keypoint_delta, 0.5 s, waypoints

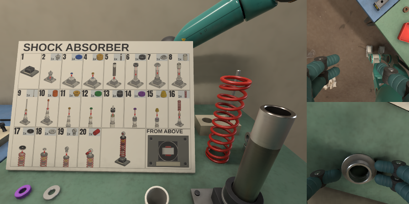R 53 266 507, 0 100 9, -93 4 -38, 48, tips 0 -33 130, 12 32 130, -12 32 131. L -361 -37 -161, 0 100 0, 70 0 72, 60, tips 0 39 145, 12 -38 146, -12 -38 146. Base. Head -46 25. Camera 274, 0 42 91, 100 0 0

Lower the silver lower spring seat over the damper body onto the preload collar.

R500502500491501496508500503t500504500i500495501m500495500 L500500500503499503497499497t500500500i500500500m500500500
